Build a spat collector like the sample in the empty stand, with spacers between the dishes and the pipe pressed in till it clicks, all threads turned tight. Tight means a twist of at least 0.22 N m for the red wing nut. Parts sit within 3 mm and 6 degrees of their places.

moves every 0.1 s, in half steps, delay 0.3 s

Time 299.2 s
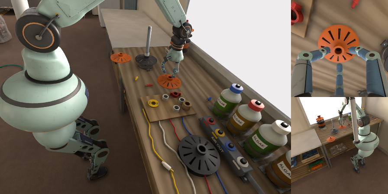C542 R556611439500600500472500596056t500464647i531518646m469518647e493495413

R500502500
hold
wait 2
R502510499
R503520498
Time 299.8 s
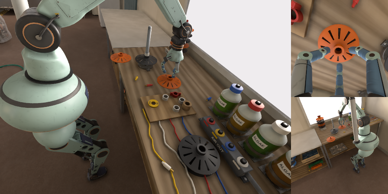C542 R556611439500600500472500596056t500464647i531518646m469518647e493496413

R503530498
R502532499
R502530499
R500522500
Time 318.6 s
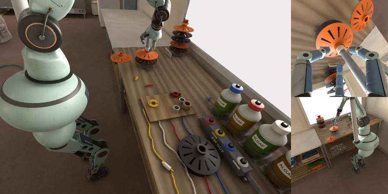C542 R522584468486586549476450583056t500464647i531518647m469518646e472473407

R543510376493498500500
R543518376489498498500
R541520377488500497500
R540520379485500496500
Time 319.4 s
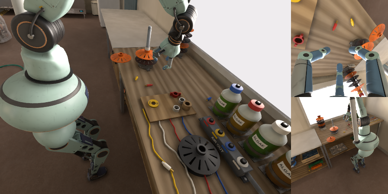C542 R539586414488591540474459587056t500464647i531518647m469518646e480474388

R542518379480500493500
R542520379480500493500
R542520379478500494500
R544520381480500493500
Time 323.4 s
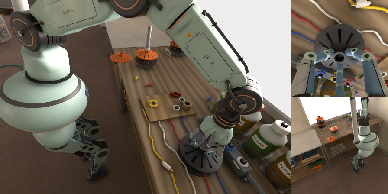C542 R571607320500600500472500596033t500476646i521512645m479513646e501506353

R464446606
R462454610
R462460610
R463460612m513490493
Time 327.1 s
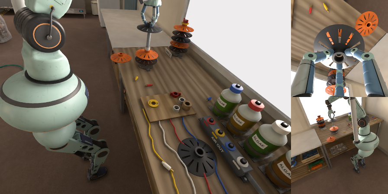C542 R518559481500600500472500596033t500475646i521512645m478512645e462472421

R500566500i499499500
R500560500
R500548500502500499500
R499530498511500502500m502498499
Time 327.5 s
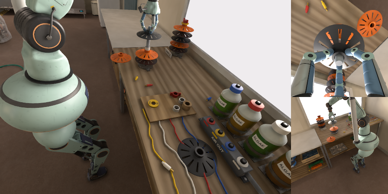C542 R518571481500600500472500596035t500474646i522512646m478512646e464475423

R500512497522500506500
R502500496530500510500
R501498494533500511500
R501496494536500511500
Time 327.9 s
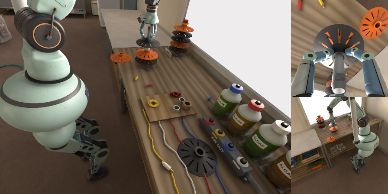C542 R518580481498600506472494596035t500474646i522512646m478512646e466475422

R501498494536500511500
R501498494536500511500i497498499m504499499
R501502494533500511500t500504499i496497498
R500516497522500506500t500504499i495497498m505499499
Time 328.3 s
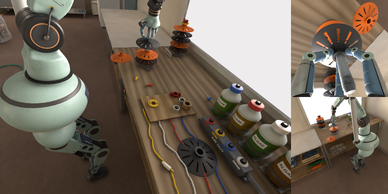C542 R518579480491595530473469591035t500474646i523512647m477512646e467473415

R500528500t500504499i496498498m503499499
R498532501i497499499
R498526501
hold
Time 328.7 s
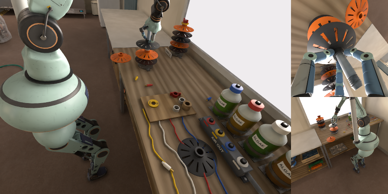C542 R518580480487587548476450583028t500477645i519510645m481511645e470473413

R500504503
Rm502499500
R500500500
hold
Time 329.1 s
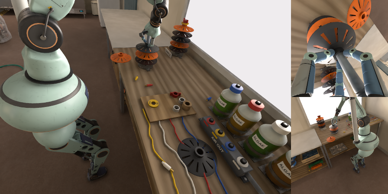C542 R518584480487587548476450583027t500477645i518510644m482510644e471475414

Rt500504500i498499500
hold
Rt500504499
Ri497498499m503498499
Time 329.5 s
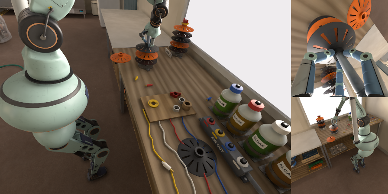C542 R518584479486587548476450583026t500477646i518510645m482511645e471475414

R498502504t500502499i499499499m501499499
Rt500499500i501500500m499500500
R498502504t500497500i503502500m498502500
R498502504t500496500i505503500m496503500
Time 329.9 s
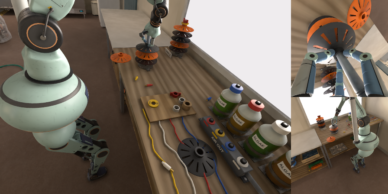C542 R518584479487587548476450583026t500477646i517509645m482510645e471475414

Rt500488500i511507501m490506501
Rt500488500i510506501m490506501
Rt500491500i508505501m492504501
Rt500497500m495502501
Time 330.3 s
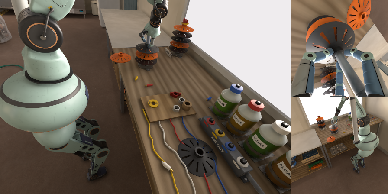C542 R518585480486587548476450583038t500471646i523512645m478513645e471475414

Rm497501501
Ri501501501
R502490496
R503476490t500501500
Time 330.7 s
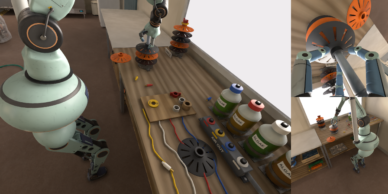C542 R518585480486587548476450583055t500463646i530517646m470517646e471475414

R509466468
R519464439
R529470411
R536476394
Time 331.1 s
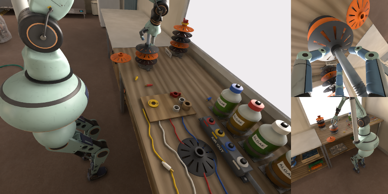C542 R519580477487587548476450583055t500463646i531518647m469518647e470472411

R538492387497498500500
R540512386493494498500i499499500m501499500
R542530389491490494500t500501500i497499499m502499499
R545540392487486490500t500506499i492495498m508496498
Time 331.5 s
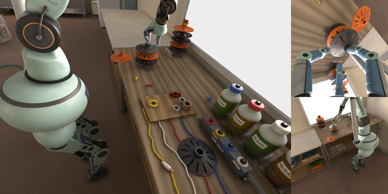C542 R526575455487587548475450583055t500464646i531518647m469518647e469469402

R543542396481482484500t500502500i497498499m503498499
R542544395477476482500t500507499i492495498m509495498
R541544397475474483500t500502500i498499500m502499500
R544546398474474485500t500507498i492496498m507496498
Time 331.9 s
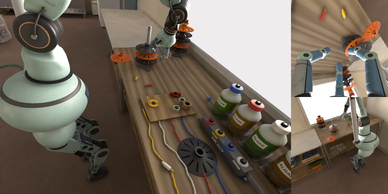C542 R535583430489592539463460584045t500467646i526515645m474515645e475472396

R546548397472472486500t500498501i505503502m495503502
R546546397472472486500
R543546396475474486500
R542548399477478489500
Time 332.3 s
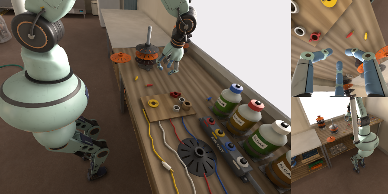C542 R544593407493598520443480580036t500472645i521512645m478512645e482476391

R539550404482482493500
R535550419488488494500
R526544444492494496500
R515538467
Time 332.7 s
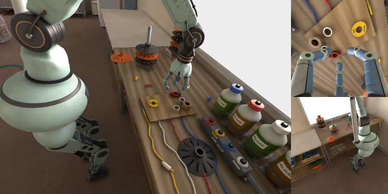C542 R553603384498600504430496571047t500468647i527516647m473516647e490483386

R507526485
hold
hold
R498502501
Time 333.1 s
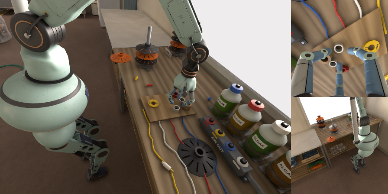C542 R557611375500600500428499569047t500468647i528516647m472516647e495489382

R500512500500498500500
R502524499500496500500
R502534499500496500500
R500538500500496500500
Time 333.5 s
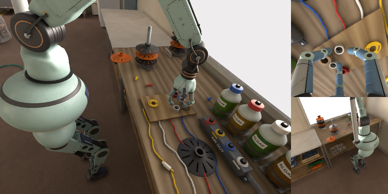C542 R557612375500600500427500569047t500468647i528516647m472516647e496490382

R500532500
R500524500
R500514500
hold
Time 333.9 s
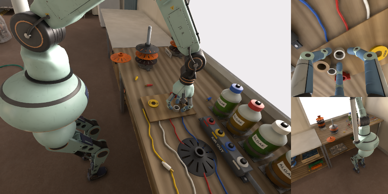C542 R557620375500600500425500567047t500468647i528516647m472516647e499494382

hold
Rt500512500i489494500m510494500
hold
Rt500506500i495497500m505497500
Rt500505498i493496497m507496497
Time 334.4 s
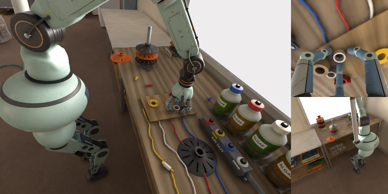C542 R557621375500600500425500567047t500469647i528516647m473516647e499495382

Rt500509496i488493494m512493494
Rt500513494i483490491m517490491
Ri484491492m516491492
hold
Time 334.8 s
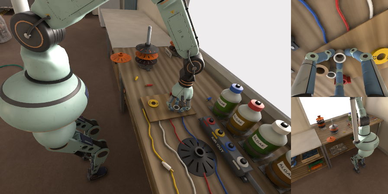C542 R557622375500600500426500567028t500479646i519511646m481511646e500495382

hold
R500482500
R498460501
R496436511
